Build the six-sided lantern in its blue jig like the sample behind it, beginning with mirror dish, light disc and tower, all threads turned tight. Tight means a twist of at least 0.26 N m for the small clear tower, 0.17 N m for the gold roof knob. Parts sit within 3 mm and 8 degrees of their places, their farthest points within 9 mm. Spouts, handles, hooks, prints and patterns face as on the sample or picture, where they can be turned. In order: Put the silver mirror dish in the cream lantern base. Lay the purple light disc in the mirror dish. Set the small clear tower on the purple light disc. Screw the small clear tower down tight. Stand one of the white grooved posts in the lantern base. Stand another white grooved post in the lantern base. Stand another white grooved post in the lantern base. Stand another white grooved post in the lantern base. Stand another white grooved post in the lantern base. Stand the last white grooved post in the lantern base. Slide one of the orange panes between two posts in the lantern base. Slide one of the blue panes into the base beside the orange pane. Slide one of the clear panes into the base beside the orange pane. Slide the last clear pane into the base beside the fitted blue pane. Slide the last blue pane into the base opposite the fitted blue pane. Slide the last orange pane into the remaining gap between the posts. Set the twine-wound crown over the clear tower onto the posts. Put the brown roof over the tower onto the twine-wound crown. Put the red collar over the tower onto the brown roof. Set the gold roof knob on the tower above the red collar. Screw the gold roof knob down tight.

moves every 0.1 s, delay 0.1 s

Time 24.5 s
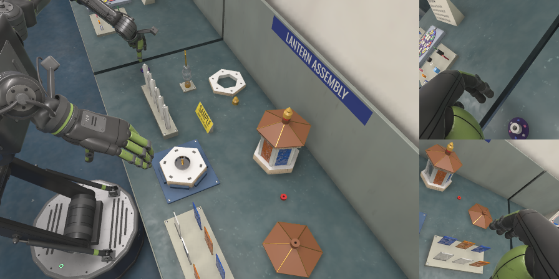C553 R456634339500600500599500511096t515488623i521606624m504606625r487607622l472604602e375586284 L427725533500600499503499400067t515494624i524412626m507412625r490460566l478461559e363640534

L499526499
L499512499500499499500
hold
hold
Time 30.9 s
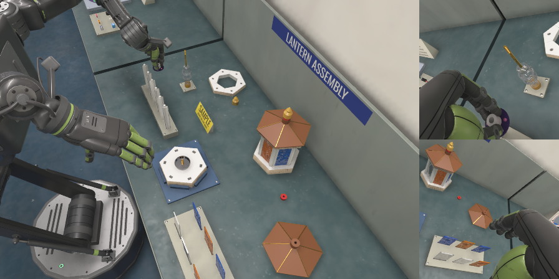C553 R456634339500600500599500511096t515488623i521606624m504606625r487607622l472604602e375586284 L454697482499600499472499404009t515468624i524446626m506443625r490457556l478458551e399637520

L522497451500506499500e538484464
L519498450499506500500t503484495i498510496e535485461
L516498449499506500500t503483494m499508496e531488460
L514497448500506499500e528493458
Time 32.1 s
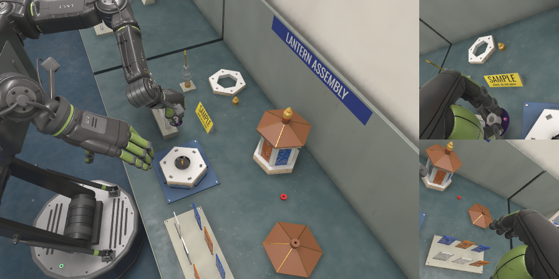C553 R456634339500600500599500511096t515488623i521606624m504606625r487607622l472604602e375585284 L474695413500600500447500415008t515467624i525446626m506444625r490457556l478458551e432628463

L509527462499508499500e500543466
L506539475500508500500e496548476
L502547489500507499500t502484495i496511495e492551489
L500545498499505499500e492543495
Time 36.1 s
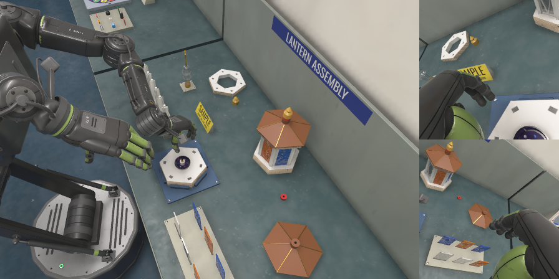C553 R456634339500600500599500511096t515488623i521606624m504606625r487607622l472604602e375585284 L479718412504600497442500418057t515489624i524417626m506418625r490459562l479461558e428661459

L502482550499492496500r500500502
L502482550499492497500r500500502
L502482549499492497500r500500502
L502482550498492497500r500500502e489490536
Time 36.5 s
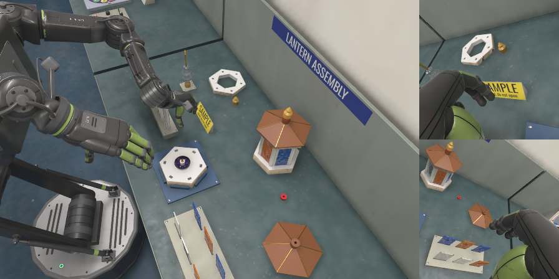C553 R456634339500600500599500511096t515488623i521606624m504606625r487607622l472604602e375585284 L481710434510599496453501412057t515489624i524418626m506418625r490459564l478461559e426657478

L502482550498492497500e488488534
L502482550499492496500e486489532
L501482550499492496500e484490531
L502482550499491496500e483491529
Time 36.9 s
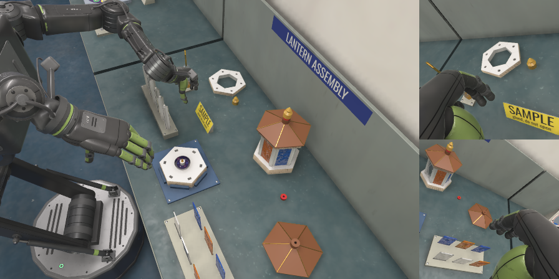C553 R456634339500600500599500511096t515488623i521606624m504606625r487607622l472604602e375585284 L483703456516599495464501407057t515489624i524418626m506418625r490459566l478461559e421652494

L502482550499492497500e483491526
L502483549499492497500e483490524
L502482549498492496500
L500482550499492496500
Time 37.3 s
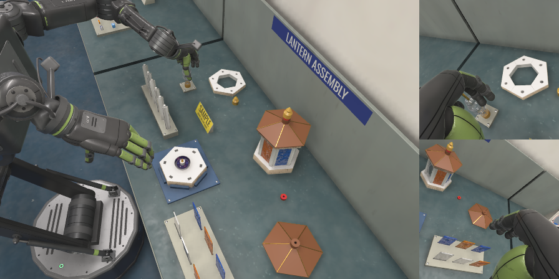C553 R456634339500600500599500511096t515488623i521606624m504606625r487607622l472604602e375585284 L485695478521598495476501403057t515489624i524418626m506418625r490459566l478461559e413648506

L497482550499491496500
L488484545499491496500
L480490540499491496500e475494521
L478512526500490496500e479503515
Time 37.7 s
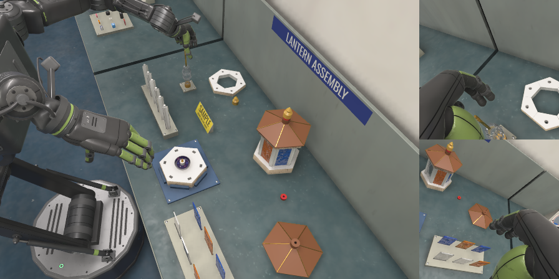C553 R456634339500600500599500511096t515488623i521606624m504606625r487607622l472604602e375586284 L483688499528596497489500401057t515489624i524418626m506418625r490459566l478461559e404645516

L481535513500490495500e486514507
L489548504501491496500e495520499
L496547501501492496500
L499537499500495497500
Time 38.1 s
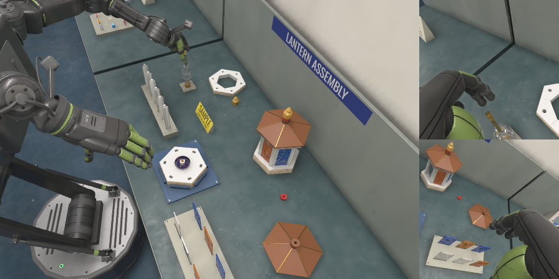C553 R455634339501600500599500511096t515488623i521606624m504606625r487607622l472604602e375585284 L477704504534594501503500400057t515489624i524418626m506418625r490459566l478461559e397649520

L499525499500497499500
L498511499
hold
L499499500
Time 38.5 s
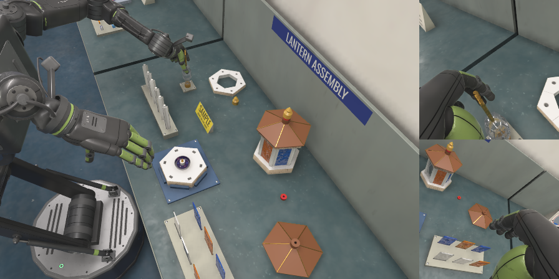C553 R456634339500600500599500511096t515488623i521606624m504606625r487607622l472604602e375585284 L477714504535593502508500400057t515489624i524418626m506418625r490459566l478461559e398655517

hold
L499500500
L499505500
L498512499
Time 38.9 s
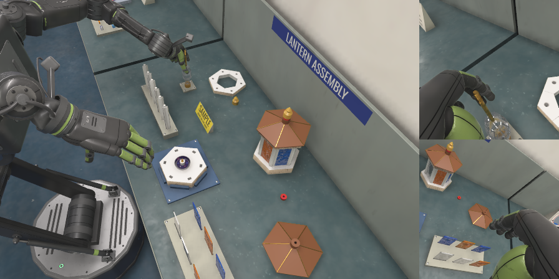C553 R456634339500600500599500511096t515488623i521606624m504606625r487607622l472604602e375585284 L477714504535594502508500400057t515489624i524418626m506418625r490459566l478461559e398655517

L498515499
L498515500500500499500
L499513500
L499512499
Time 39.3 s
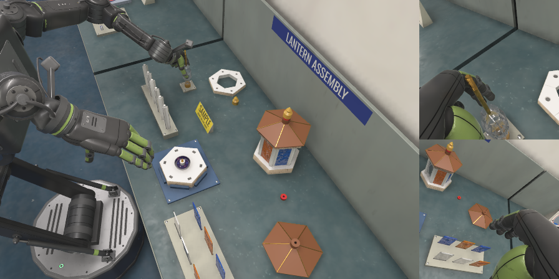C553 R456634339500600500599500511096t515488623i521606624m504606625r487607622l472604602e375585284 L477721504536593502508500400057t515489624i524418626m506418625r490459566l478461559e398658516

hold
L499501500
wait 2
Lt500495500i500504500m500505500
hold
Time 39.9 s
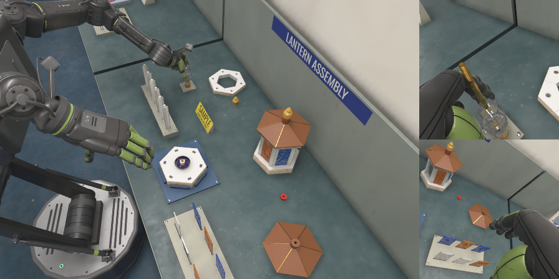C553 R456634339500600500599500511096t515488623i521606624m504606625r487607622l472604602e375585284 L477724504536593502508499400056t515489624i524418626m506418625r490459566l478461559e398660516

Lt500495500i500505500m500505500
Lt500496500i500505500m500505500
Lt500496500i500506500m500505500
Lt500496500i500506500m500505500
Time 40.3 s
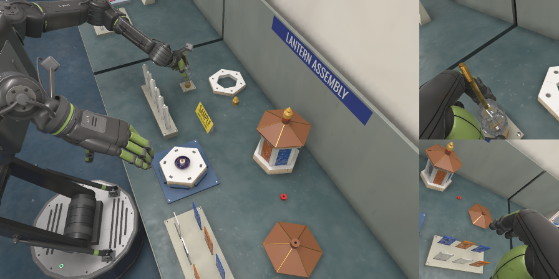C553 R456634339500600500599500511096t515488623i521606624m504606625r487607622l472604602e375585284 L477724504536593502508499400043t515483625i524424626m506425625r490459566l478461559e398660516

Lt500496500i500506500m500505500
Lt500496500i500506500m500504500
Lt500495500i500506500m500504500
Lt500495500i500507500m500505500
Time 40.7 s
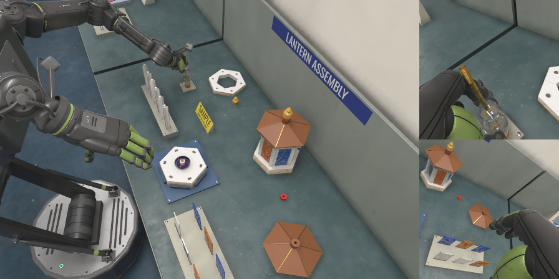C553 R456634339500600500599500511096t515488623i521606624m504606625r487607622l472604602e375585284 L477724504536593502508499400033t515479625i524431626m506430625r490459566l478461559e398660516

Lt500499500i500503499m501500500
Lt501491498i499505498m500502499r500500499
Lt501483496i499508498m500506498r500500497l501500497
Lt502478494i498511497m499509497
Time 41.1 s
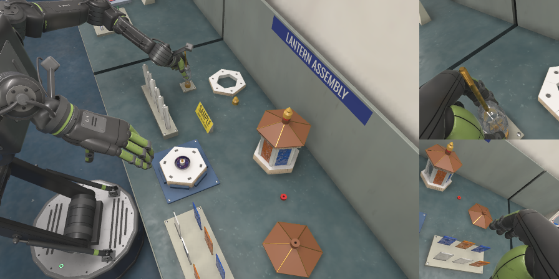C553 R456634339500600500599500511096t515488623i521606624m504606625r487607622l472604602e375585284 L477724504536593502508499400030t515478625i524433626m506432625r490459565l478461559e398660516

L499494500r500500497e502495501
L499486500t502479494i498513496m500510496r500500497l501500498
L500479495l501499498
L501477486m500510497r500500497l500500498
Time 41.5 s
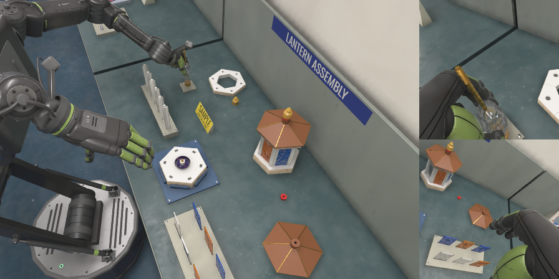C553 R456634339500600500599500511096t515488623i521606624m504606625r487607622l472604602e375585284 L477720504536593502508500400028t515476624i524433626m506432625r490460561l479461556e398658516

L504480474l500500498
L506486460r500499497l500500498
L507490451e526502477
L507491449e528501473
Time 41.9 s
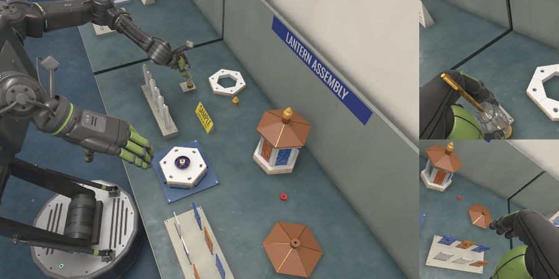C553 R456634339500600500599500511096t515488623i521606624m504606625r487607622l472604602e375585284 L479713490536593502507499400028t515476624i524434626m505432625r490459558l479460553e403657513

L507492449t503480495r499499498l500499499
L506493449
L506493449
L507493450r500499499l500499499e523502462
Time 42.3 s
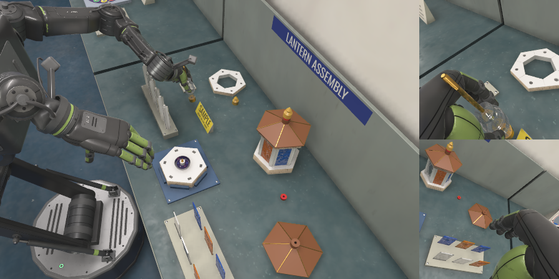C553 R456634339500600500599500511096t515488623i521606624m504606625r487607622l472604602e375585284 L482710467536593502508500400028t516476624i524434626m505433625r490458556l478459552e415659499

L507492450e522499461
L506493450e520499458
L505493450e517500456
L505492450e515498454
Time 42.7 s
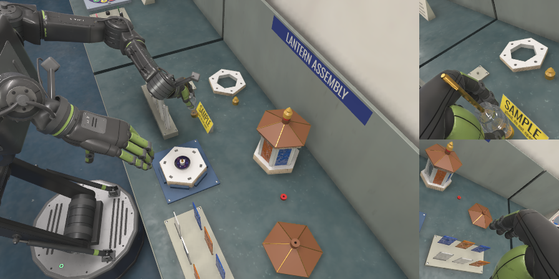C553 R456634339500600500599500511096t515488623i521606624m504606625r487607622l472604602e375585284 L484707445536593503508500400028t516476624i524434626m505433625r490457556l478458551e424660482

L502493450e513493455
L499493450e511487456
L495492450e509485456
L489493451e505485459
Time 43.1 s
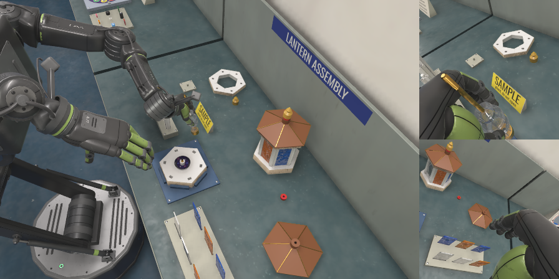C553 R456634339500600500599500511096t515488623i521606624m504606625r487607622l472604602e375585284 L485704422536593503508500400028t516476624i524434626m505433625r490457556l478458551e429657462

L485494452e502487458
L484496454t501479495e499489457
L486503464e496496466
L492510481
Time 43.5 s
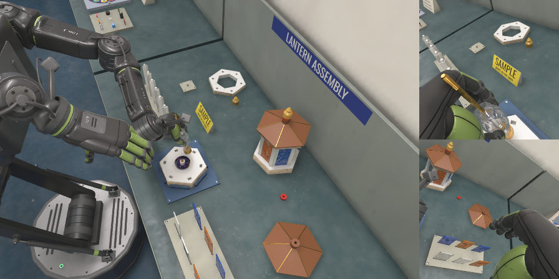C553 R456634339500600500599500511096t515488623i521606624m504606625r487607622l472604602e375585284 L479703401536593503508500400028t515476624i524434626m505433625r490457556l478458551e430651443

L496512493
hold
hold
hold
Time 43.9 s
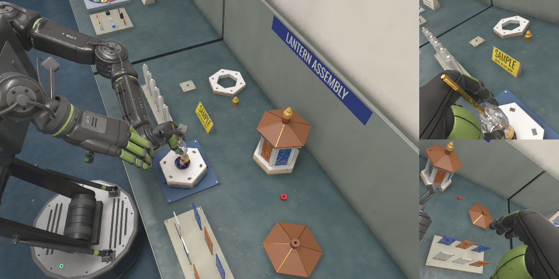C553 R456634339500600500599500511096t515488623i521606624m504606625r487607622l472604602e375585284 L477707398536593503508500400028t515476625i524434626m505433625r490457556l478458551e429653438

hold
L499498501500500502500
L499497501499500505500
L500496502499500506500
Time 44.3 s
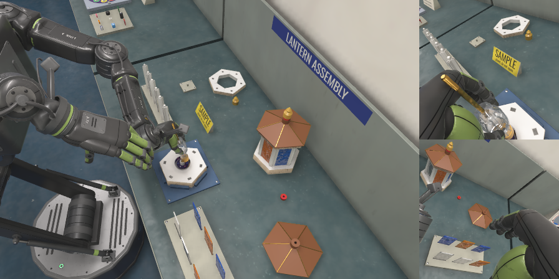C553 R456634339500600500599500511096t515488623i521606624m504606625r487607622l472604602e375585284 L477707398534594502508500400028t515476625i524434626m505433625r490457556l478458551e429652437

L500496502499500507500
L500496502500500507500
L499496501500501505500
hold
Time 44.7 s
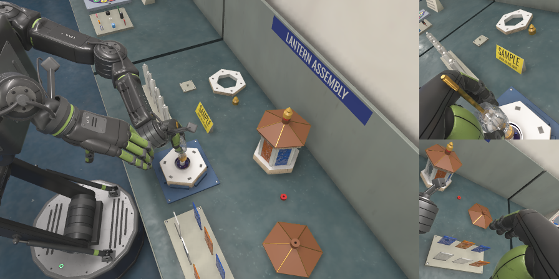C553 R456634339500600500599500511096t515488623i521606624m504606625r487607622l472604602e375585284 L477706398524597502507500400028t515476625i524434626m505433625r490457556l478458551e429651436

L499498501500500501500
hold
hold
L499502501
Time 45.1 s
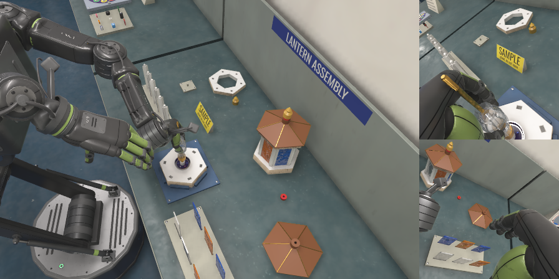C553 R456634339500600500599500511096t515488623i521606624m504606625r487607622l472604602e375585284 L477706398522598502507500400028t515476625i524434626m505433625r490457556l478458551e429651435

L499506501
L499508501
L498506501
L498503501
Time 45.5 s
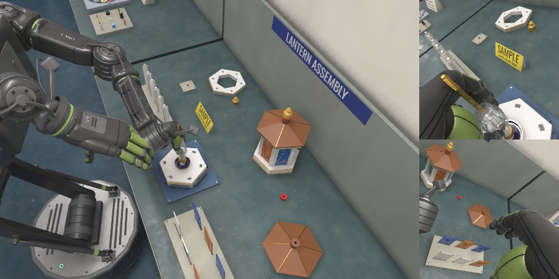C553 R456634339500600500599500511096t515488623i521606624m504606625r487607622l472604602e375585284 L478709398522597502507500400028t515476625i524434626m505433625r490457556l478458551e428652435

hold
hold
L499499502500513500500
L499499502500528500500e507495530
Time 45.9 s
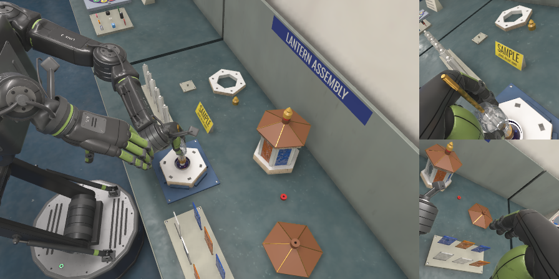C553 R456634339500600500599500511096t515488623i521606624m504606625r487607622l472604602e375585284 L477709398522598501505500400028t515476625i524434626m505433625r490457556l478458551e428653435

L500499503499540500500
L500500503500548500500e505497549
L500499502500552500500
L501499502500552500500
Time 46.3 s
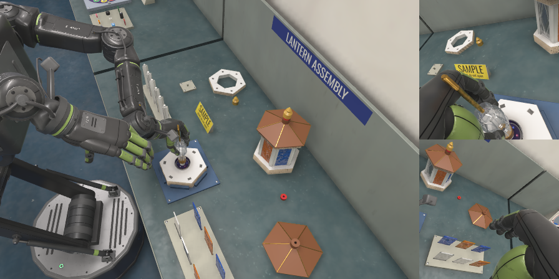C553 R456634339500600500599500511096t515488623i521606624m504606625r487607622l472604602e375585284 L477709398519597488444500417028t516476625i524434626m505433625r490457556l478458551e431651452

L501500501500552500500
L501500501500552500500e492487548
L500500501500553501500
L500500500500551501500e491486533
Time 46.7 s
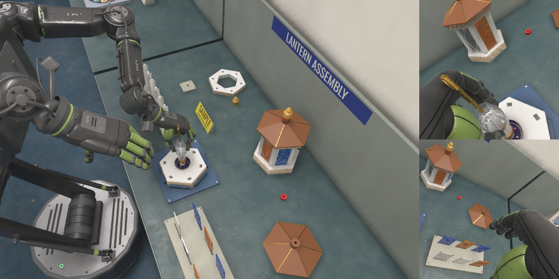C553 R456634339500600500599500511096t515488623i521606624m504606625r487607622l472604602e375585284 L477709398504598478402500482028t516476625i524434626m505433625r490457556l478458551e430646475

L500500500499543500500
L499500500499534500500
L499500500499531501500t500479494m501509497
L500500500500529501500
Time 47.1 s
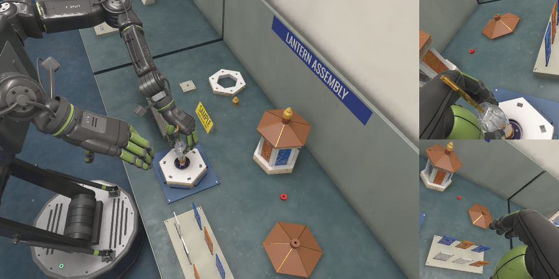C553 R456634339500600500599500511096t515488623i521606624m504606625r487607622l472604602e375586284 L477709398491598480410500543028t516476625i524434626m505433625r490457556l478458551e427641485

L500500500500527500500
L500500500499526500500
L500500500499526500500
L499500500500528500500e501527487
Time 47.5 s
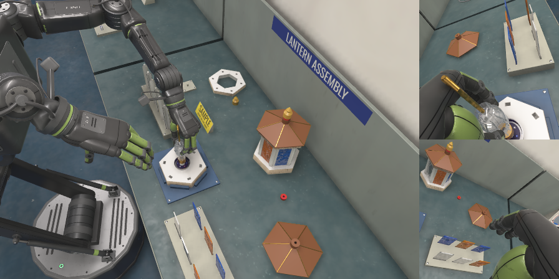C553 R456634339500600500599500511096t515488623i521606624m504606625r487607622l472604602e374586284 L477709398483597485434500575028t515476625i524434626m506433625r490457556l478458551e427642484

L499499499500530500500
L499499499499525500500
hold
L498499500500503499500
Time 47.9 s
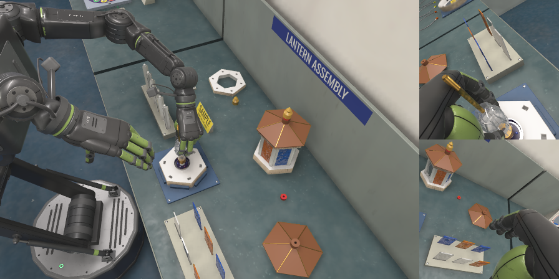C553 R456634339500600500599500511096t515488623i521606624m504606625r487607622l472604602e375585284 L478709398478597491466501594028t515477625i524434625m506433625r490457556l478458551e428651477

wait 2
Lt501489498i499506499m500505499
L499500501t501500500i500500501m500501500
Lt500502500i500498500m500498500
L499500501500497500500t500504500i500496500m500496500
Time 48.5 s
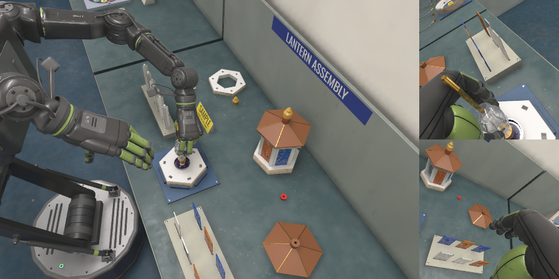C553 R456634339500600500599500511096t515488623i521606624m504606625r487607622l472604602e374585284 L478709398479597492466501594029t515478625i525434626m506433625r490457556l478458551e428651477

L498500502500486501500t500505500i500491499m500493500r500501502l500501501
L499499502500475501500m500493500r500503503l501503503
L499498502499472501500t500501500i499496500m500497500r500502506l501502505e499477515
L498498502499473500500t500499500r500501504
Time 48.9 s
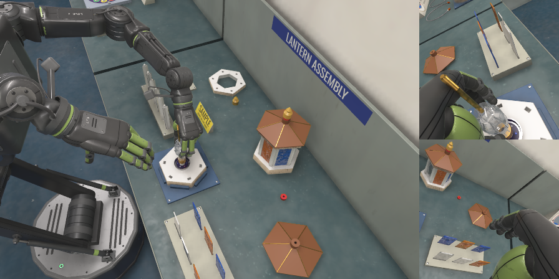C553 R456634339500600500599500511096t515488623i521606624m504606625r487607622l472604602e375585284 L477710398480597488448500586042t515483625i525426625m506426625r490459558l478460552e427649481

L498499502499473501500l500500502e500479507
L497500501498473501500r500500502l500500502e499495505
L497499501499471501500r500500502e496513506
L498499501499469501500r500500502e494527505
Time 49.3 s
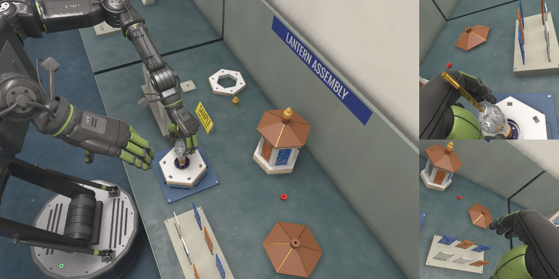C553 R456634339500600500599500511096t515488623i521606624m504606625r487607622l472604602e375585284 L477710398485597479419500558042t515482625i524425626m506425625r490460562l478461556e427641485

L499499502498468500500r500500502l501500502
L499499502498463500500r500500502
L498498501498455500500r500500502
L497499500498450499500l500500501
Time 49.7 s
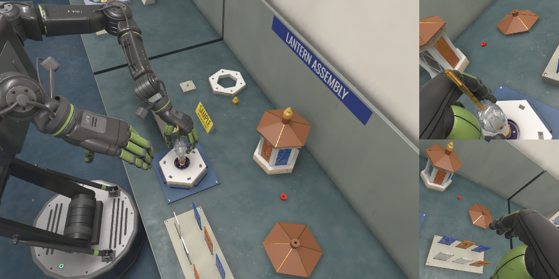C553 R456634339500600500599500511096t515488623i521606624m504606625r487607622l472604602e375586284 L477710398496596472401499512042t515482625i524425626m506425625r490460565l479461559e425651485

L497499499498448498500e508518458
L497499499498448498500
L497499499498447498500e505515444
L497501499499447498500
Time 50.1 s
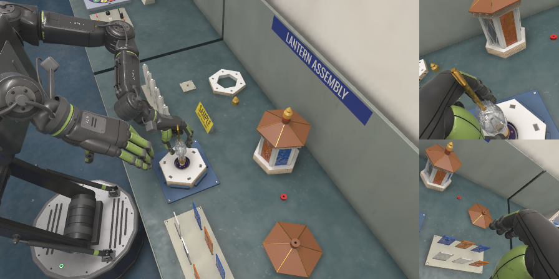C553 R456634339500600500599500511096t515488623i521606624m504606625r487607622l472604602e375585284 L477709398519595474420500440042t515482625i524425626m506425625r490460566l479461560e428659469

L497500498499447498500e500505438
L496500498500453499500e499495444
L497498498500462498500e500485454
L498498499500475498500e500484470
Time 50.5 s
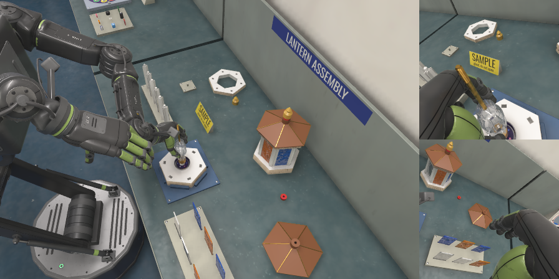C553 R456634339500600500599500511096t515488623i521606624m504606625r487607622l472604602e375585284 L477710398534594494485500401042t515482625i524425626m506425625r490460566l479461560e427662445

L499498501500489499500
hold
hold
Lt500497500i500503500m500501500
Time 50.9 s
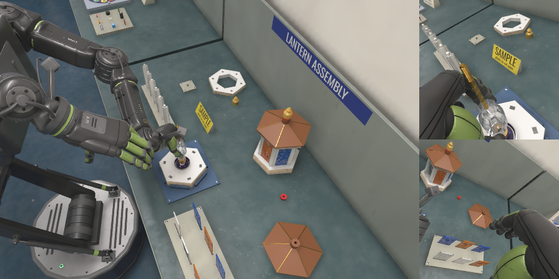C553 R456634339500600500599500511096t515488623i521606624m504606625r487607622l472604602e375585284 L477710398536593503508500400042t515482625i524425626m506425625r490460566l479461560e427658437

L499500500500501500500t500494500i500506500m500505500
L499501500t500494500i500506500
Lt500495500m500505500
L498499501500502500500t501494498i500504499m500502499
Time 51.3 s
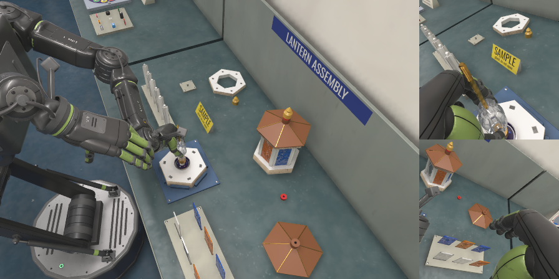C553 R456634339500600500599500511096t515488623i521606624m504606625r487607622l472604602e375585284 L477710397536593503507500400033t515477625i524429626m506429625r490460566l479461560e427658437

L499499502500512500500t501487496i499507498m500505498r500500497l501500497
L499499502499524500500t501485496i499508498m500506498
L499499503499535500500i499508498r500500497
L500499504500542500500t501483496i499510498m500507498r500500497l501500497
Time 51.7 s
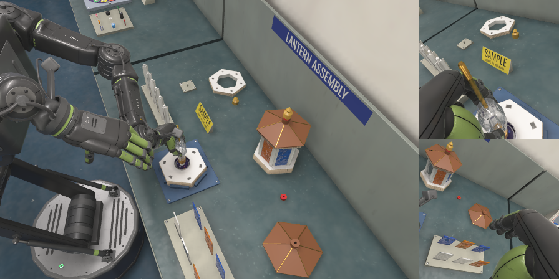C553 R456634339500600500599500511096t515488623i521606624m504606625r487607622l472604602e375585284 L477710398536593496489500401030t515475624i524430626m506430625r490460564l479461557e429658444

L500499504500545501500
L500499504500546501500i499510498m500507498r500500497l500500498
L501499503500546500500t501484496r500500497l500500498
L501499503499546500500t501485496i499509498m500506498l500500498
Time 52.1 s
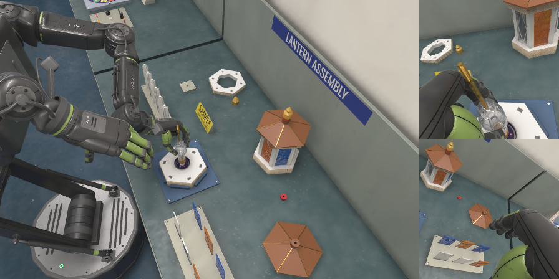C553 R456634339500600500599500511096t515488623i521606624m504606625r487607622l472604602e375585284 L477710398525594475429500429029t515475624i524431626m506431625r490460560l479461555e430654466

L501499502499546500500t500487497i499508498m500505498r500499498l500499498e489487545
L502499501500546500500t500488497
L501500501500543501500m500504499r500499499l500499499e494481523
L501500501499539501500i499508498m500505499r499499499l500499499
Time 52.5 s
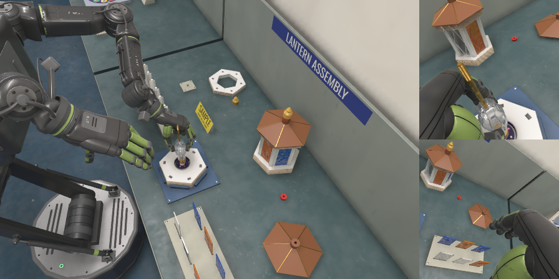C553 R456634339500600500599500511096t515488623i521606624m504606625r487607622l472604602e375585284 L477710398503594465400500492030t515475624i524431626m506430625r490460558l479460552e426649485

L501500500499533501500
L501500500499527500500t501487497i499509498m500507498r500499499l500499499
L501499500500523500500t501486497r500499499
L501499500500522500500r500498499
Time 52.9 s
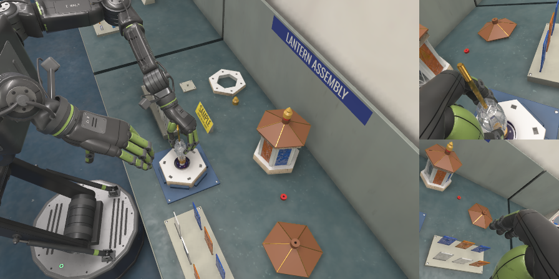C553 R456634339500600500599500511096t515488623i521606624m504606625r487607622l472604602e375585284 L477710398485593467409500542030t515475624i524430625m506430625r490459557l478459551e426641488

L501499499500523500500e500523494
L501499499500526500500e498537491
L500499499500529500500t501486497m500504499e499540482
L500499499499530500500t501487497i499507499e502532473
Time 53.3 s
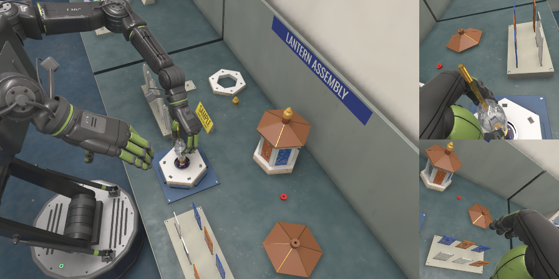C553 R456634339500600500599500511096t515488623i521606624m504606625r487607622l472604602e375585284 L478710398474593475429499570030t515476624i524431625m506431625r490457556l478458551e426649485

L499499499499530500500t501488497i499506499
L498499499499525499500t501489498m500503499
L498499500500514499500
Lt501490498
